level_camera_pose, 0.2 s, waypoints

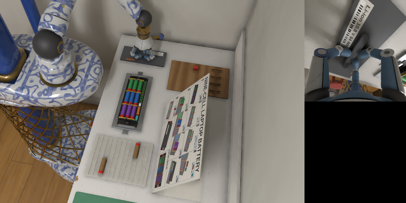R -21 1202 1022, -1 100 0, -19 0 -98, 18, tips 0 -19 132, 13 9 130, -13 9 130. Base. Camera 1213, 2 85 53, 100 -2 0
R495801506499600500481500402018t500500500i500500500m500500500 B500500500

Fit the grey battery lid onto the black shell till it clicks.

R495801506499600500481500402003t500504498i498496499m502498499
